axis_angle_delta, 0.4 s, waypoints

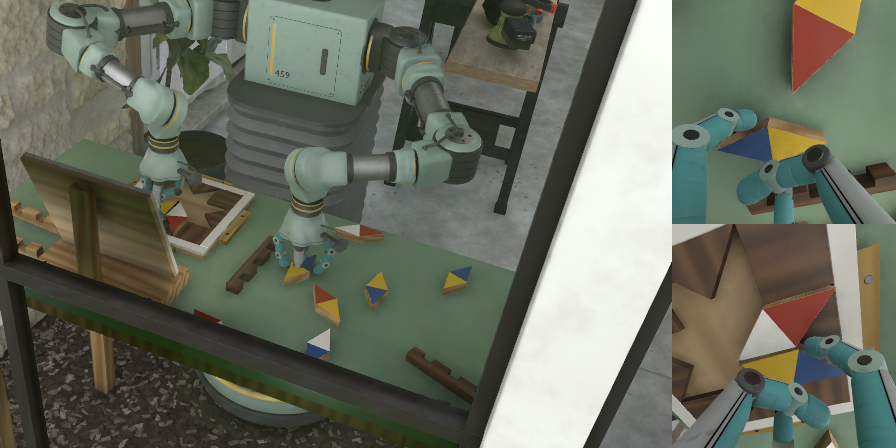R 432 -172 33, 0 -1 -100, 63 -78 1, 42, tips 0 28 102, 26 14 147, -26 14 147. L 497 150 21, 0 0 -100, 99 10 0, 54, tips 0 -29 102, 33 -19 147, -33 -19 146. Base. Camera 1637 435 989, -80 -16 -58, -27 95 12

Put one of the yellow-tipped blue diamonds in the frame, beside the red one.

right position: 0.0 0.0 0.0; gripper: 5.5; thumb: 0.0 0.0 0.0; index: 1.0 0.6 0.0; middle: -1.0 0.6 0.0
left position: 0.0 0.0 0.0; gripper: 5.4; thumb: 0.0 0.1 0.0; index: 0.1 0.0 0.0; middle: 0.0 0.0 0.0
